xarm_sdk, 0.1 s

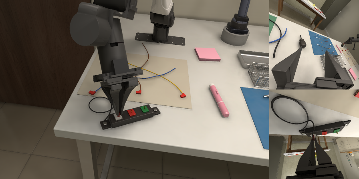R 522 -385 39, 52 29 -80, -49 87 0, 5. L 280 351 107, 85 -44 -30, -31 -86 40, 75. Camera 875 -321 408, -76 -6 -65, -13 99 5
right.set_servo_cartesian([522.2, -384.5, 38.8, 180.0, 36.7, -150.6])
right.set_gripper_position(62)
left.set_servo_cartesian([279.8, 351.0, 107.2, 126.9, -60.1, 29.3])
left.set_gripper_position(850)

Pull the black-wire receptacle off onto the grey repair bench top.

right.set_servo_cartesian([522.5, -384.9, 39.0, 180.4, 36.5, -150.2])
right.set_gripper_position(0)
